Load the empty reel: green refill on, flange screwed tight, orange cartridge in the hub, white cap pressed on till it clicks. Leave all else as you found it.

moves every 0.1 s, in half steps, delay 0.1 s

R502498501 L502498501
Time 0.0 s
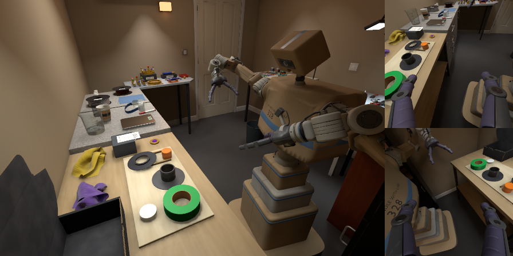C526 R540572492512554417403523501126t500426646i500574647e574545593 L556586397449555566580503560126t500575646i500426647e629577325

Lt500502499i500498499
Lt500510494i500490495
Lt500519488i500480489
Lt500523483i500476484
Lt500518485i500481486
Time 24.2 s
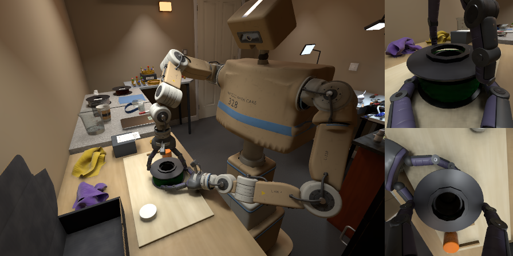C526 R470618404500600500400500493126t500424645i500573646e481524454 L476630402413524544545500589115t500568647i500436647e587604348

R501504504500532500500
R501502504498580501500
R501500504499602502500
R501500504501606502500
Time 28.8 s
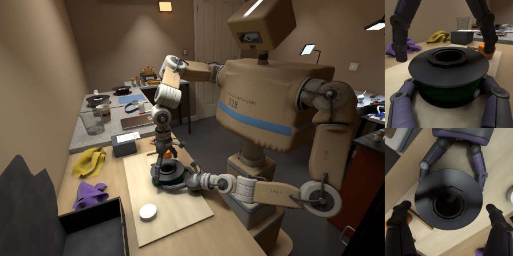C526 R470619404500600500475500403126t500417641i500583642e479528455 L475630402413524544545500589115t500568647i500436647e587604348

R501498504499388498500
R501498504499388498500e502490501
R501498502500388500500
R501498502500392500500e502498499
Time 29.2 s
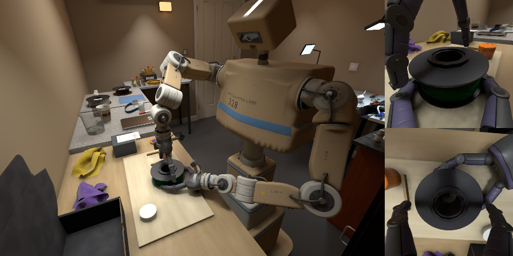C526 R470619404500600500552500414126t500417641i500583642e481525454 L475630402413524544545500589115t500568647i500436647e587604348

R501498502500392500500e498504501
R499498502500392500500e498504501
R501498502500388500500e500502500
R501498502500390500500e500502500
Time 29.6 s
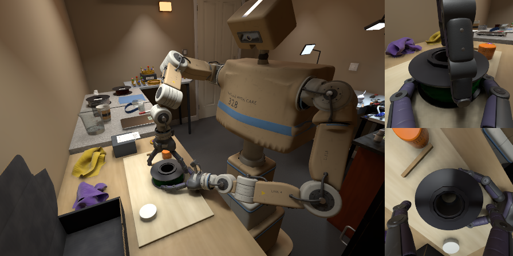C526 R470619404500600500597500476126t500417641i500583642e481525454 L475630402413524544545500589115t500568647i500436647e587604348

R501498504500388500500e500502500
R501498504500388500500e500502500
R501498502500390500500
R501498502500390500500e501502498
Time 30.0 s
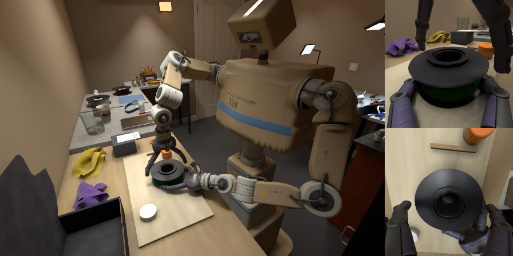C526 R470619404500600500584500554126t500417641i500583642e481525454 L475630402413524544545500589115t500568647i500436647e587604348

R499498502500390500500e498504501
R499498502500390500500e498504501
R501498504500390500500e500500500
R501498504500392500500e500500500
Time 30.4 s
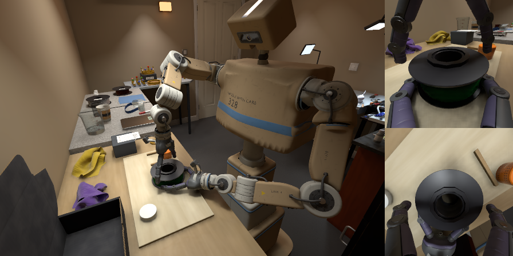C526 R470619404500600500520500598126t500417641i500583642e481525454 L475630402413524544545500589115t500568647i500436647e587604348

R501498502500390500500e500502500
R501498502500390500500e500502500
R501498502499388498500e500502500
R499498502499388498500t500505503i500495503e498504501
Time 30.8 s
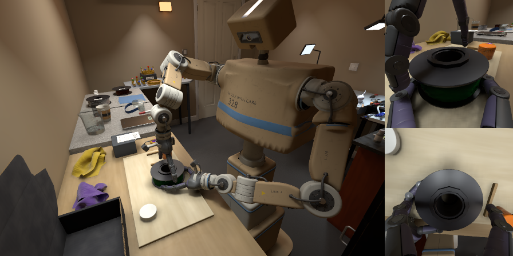C526 R470619404500600500454500589126t500417641i500583642e481525454 L475630402413524544545500589115t500568647i500436647e587604348

R499500504500390500500
R501502504500398500500i500495503
R501502502500432500500t500503502i500495503
R501502502i500495502
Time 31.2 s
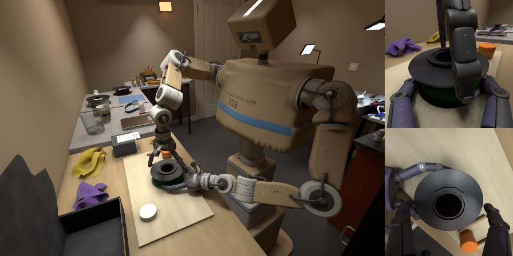C526 R470619404500600500402500520126t500422644i500578644e482524454 L476630402413524544545500589115t500568647i500436647e587604348

R501504502t500503502i500495502
Rt500500499i500499500
R501502504t500509503i500485505
Rt500520505i500469507
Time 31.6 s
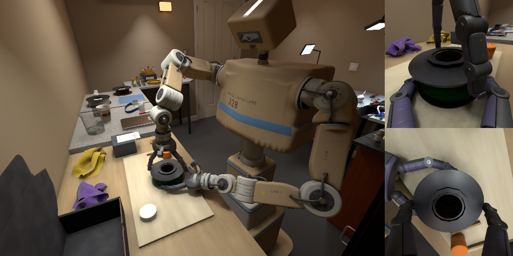C526 R470620404500600500400500509126t500423645i500576646e482524453 L475630402413524544545500589115t500568647i500436647e587604348

Rt500528507i500456507
hold
Rt500530507i500454505
hold
R501502502500508500500
R501502502500544500500
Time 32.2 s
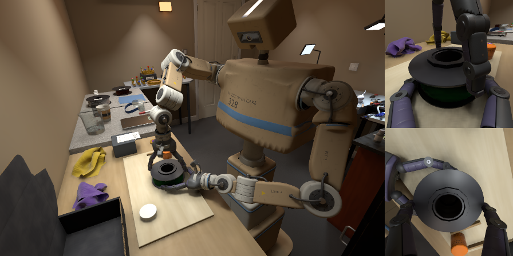C526 R470620404500600500400500509126t500425645i500573646e482524454 L475630402413524544545500589115t500568647i500436647e587604348

R501502504500584500500
R501504504500604500500
R501504502500610500500
R502504501501610502500
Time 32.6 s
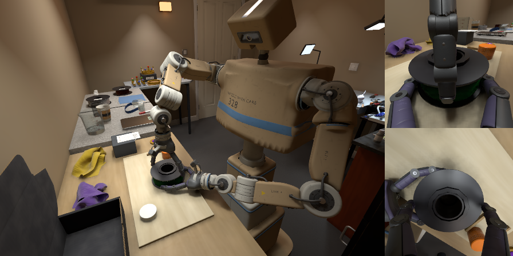C526 R470620404500600500416500555126t500425645i500573646e480526454 L475630402413524544545500589115t500568647i500436647e587604348

R502506501501610502500
R501506502500608500500
R501504502500610500500
R501504502500610500500e498516499
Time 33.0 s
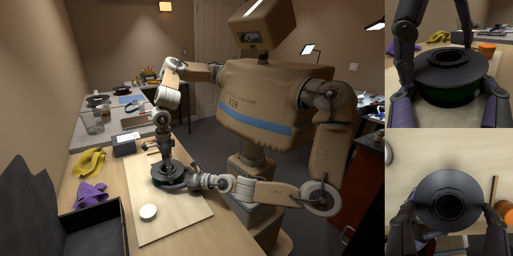C526 R470620404500600500478500598126t500425646i500573646e478531455 L475630402413524544545500589115t500568647i500436647e587604348

R501504502500606500500e505508494
R501506502502608499500e503506495
R501504502502610499500e503506495
R501504502500608500500e503500497
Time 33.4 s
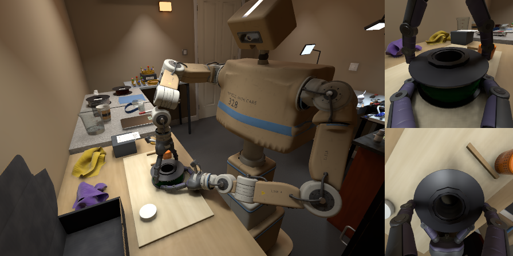C526 R470620404500600500554500584126t500426646i500574646e478533455 L476630401413524544545500589115t500568647i500436647e587604348

R501506502500608500500
R501504502500608500500e503510495
R501504502501610498500e503504495
R501504502499608498500e507502494
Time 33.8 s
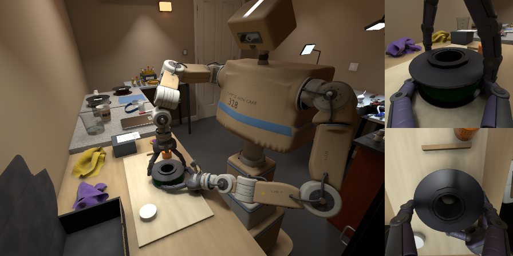C526 R470620404499600500597501523126t500426646i500574646e478533455 L475630401413524544545500589115t500568647i500436647e587604348

R501504502500608500500
R501504502500608500500e501506498
R499506502499608498500e503500497
R499504502499610498500e503502497
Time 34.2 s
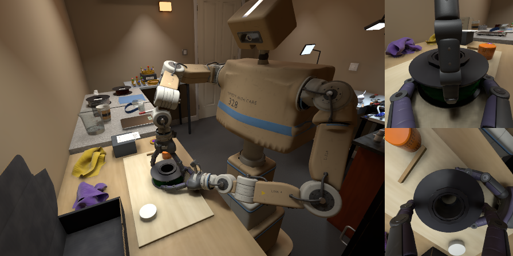C526 R471620404499600500586501449126t500425646i500573646e478533455 L475630401413524544545500589115t500568647i500436647e587604348

R499504502500608500500e501504498
R499506502500610500500e498502501
R499504502498608501500
R499504502498610501500e498510501
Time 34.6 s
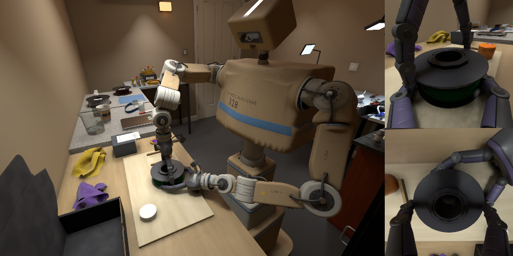C526 R471621404500600501526501403126t500425646i500573646e478533454 L475630401413524544545500589115t500568647i500436647e587604348

R499504502498608501500e500502500
R499504502498608501500
R499504502498610501500e493510504
R499504504498608501500e495508504
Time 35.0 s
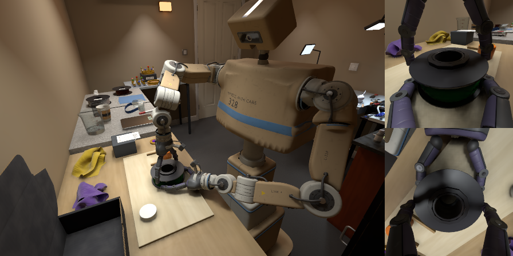C526 R471621404500600501450500414126t500425646i500573646e478534454 L475630401413524544545500589115t500568647i500436647e587604348

R499504504498600501500
R499504502498566501500
hold
R501504504
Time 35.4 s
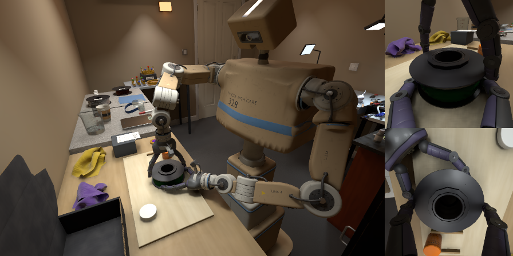C526 R470621404500600500409500459126t500425646i500573646e478536455 L475630401413524544545500589115t500568647i500436647e587604348

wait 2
R501502504t500522506i500465506 Lt500470503i500546499
R501500504t500507503i500488504 Lt500460501i500560493
Rt500499500i500501500 Lt500458501i500562492
R501498504t500497498i500503499 Lt500457500i500563491
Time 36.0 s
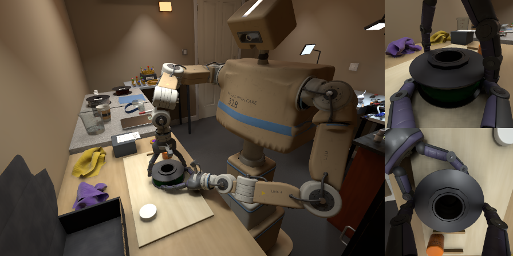C526 R470621404500600500407500464126t500424645i500574646e477536455 L475630401413524544545500589115t500568647i500436647e587604348

R499496504500498500500t500496497i500504498
R499494502500492500500t500492495i500507496
R499492502500456500500t500495497
R501492502500416500500t500498499i500503498
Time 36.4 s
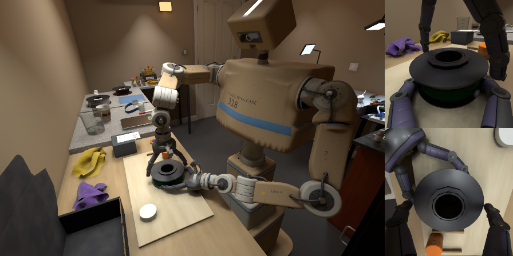C526 R470620404500600500409500459126t500418641i500580643e477535455 L475630401413524544545500589114t500567647i500436647e587604348

R501494504500396500500e508474498
R501496504500394500500
R501498504500394500500
R501498502499394498500
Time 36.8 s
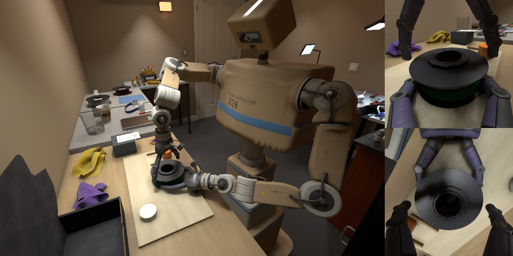C526 R470619404500600501461500408126t500417641i500582642e479531455 L475630401413524544545500589114t500567647i500436647e587604348

R501498502499394498500
R501498502498392501500
R501498502498392501500
R501498504500394500500t500508505i500496503
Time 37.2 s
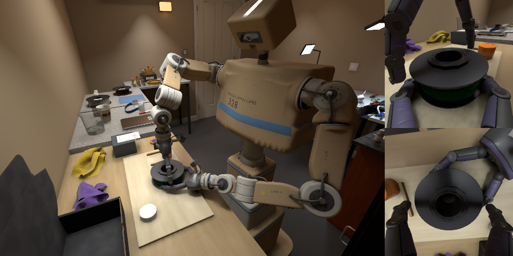C526 R470620404500600500536500407126t500417641i500582642e480527454 L475630401413524544545500589114t500567647i500436647e587604348

R501500504500392500500e503500497
R501502504500400500500i500495503
R501504502500436500500t500503501i500493503e498510499
R501502502t500498498i500493502
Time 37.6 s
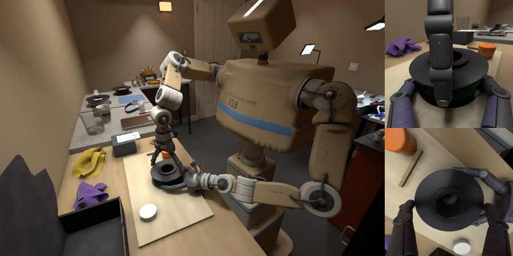C526 R470620405500600500589500454126t500424646i500578645e481525454 L475630401413524544545500589114t500567647i500436647e587604348

R501504502t500505501i500488504
Rt500522506i500466508
R499502502500502500500t500538507i500444505
Rt500542507i500437503
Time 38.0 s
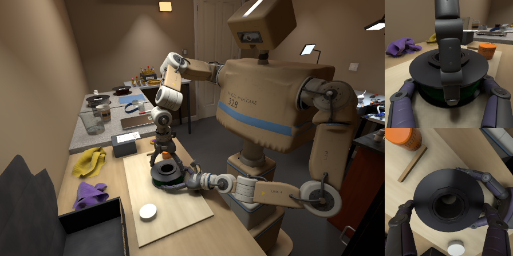C526 R471621404500600500591500458126t500424645i500575646e480526454 L475630401413524544545500589114t500567647i500436647e587604348

Rt500546506i500434500
R501504502500508500500
R501506502500540500500t500546505
R501508502500574500500
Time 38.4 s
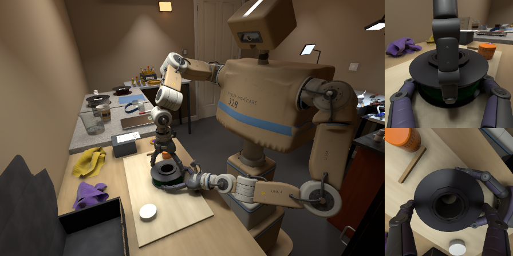C526 R470620404500600500588501453126t500425646i500574646e481527454 L475630401413524544545500589114t500567647i500436647e587604348

R499508504498592499500
R499510504498596499500
R499512502499598498500
R501512502499596498500e496524499
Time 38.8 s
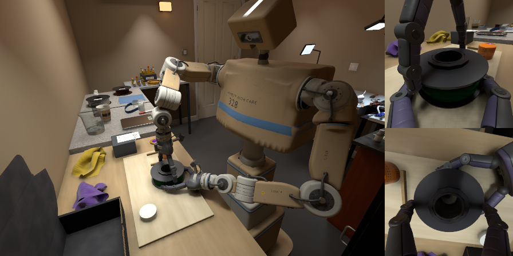C526 R470621404499600500551500414126t500425646i500574646e479531455 L475630401413524544545500589114t500567647i500436647e587604348

R501512502498598499500e496522501
R501514504498596499500e495514504
R499514504498590499500e497512503
R501512504498582501500t500546505i500433499e495514504
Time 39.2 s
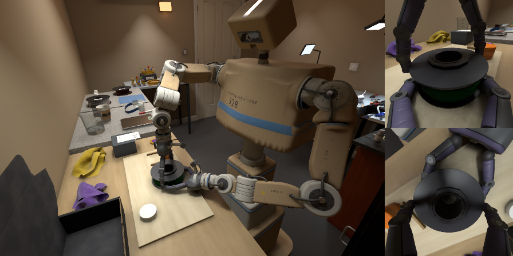C526 R470621404500600501478501403126t500425645i500574646e478533454 L475630401413524544545500589114t500567647i500436647e587604348

R501512502498570501500e493516504
R499510502498558501500e493512504
R499508504498544501500e497506503
R499508504498534501500e497502503
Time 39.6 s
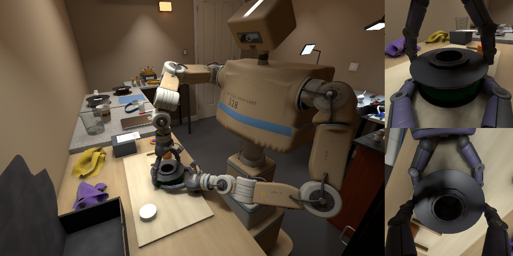C526 R470622404500600501441501419126t500425645i500572646e478534454 L475630401415524546547500588114t500567646i500437647e586604347

hold
R499506502498518501500
hold
hold
Rt500523506i500467506 L502506501t500478503i500533501
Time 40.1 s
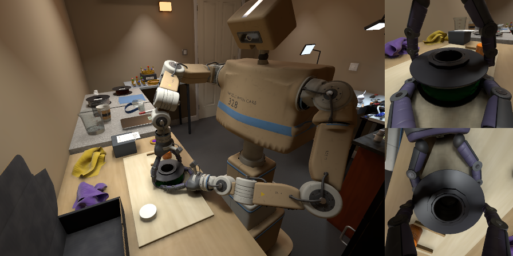C526 R471622404501600501437501422126t500424645i500572646e478534454 L475630402415524548549500587114t500567646i500437647e586603347

R499504502t500501500i500500501 L504498501t500501500i500500501
R501500502t500498500i500502500 L504496501t500502500i500498500
R503496503t500497499i500504499 L504494501t500504500i500496500
R503492503t500493496i500508495 L510494499497494497500t500505500i500494500
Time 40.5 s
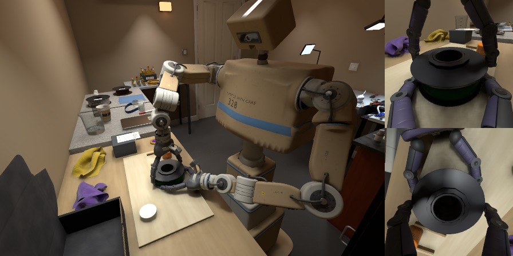C526 R470622404501600500434501425126t500421644i500575645e478534455 L476630401415526545547500588119t500570646i500434647e586603346

R501486504t500493495i500509494 L519492494495496491500i500493500
R501470504t500496497i500506496 L535492484492498486500t500501500i500497499
R502454506t500501500i500502499 L545490477488498481500t500498500
R498450515495504497500t500502501e487466527 L546476478487498477500
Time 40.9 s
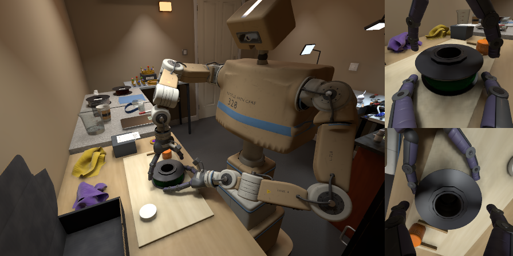C526 R470619405500600500432500427126t500415640i500583641e478532455 L480629399416532543545500589126t500574646i500428647e589602344

R496456530490508493500t500512506i500496503e468464555 L541460482489498476500t500494500i500505500
R490472551482512488500t500513506i500490506 L528436488492496479500t500487500i500512500
R487488564477516484500i500489505 L511420488493494483500i500512500e453442461
R488498572474518482500t500505501i500488503 L493430477494494487500t500491500i500511500e446436465
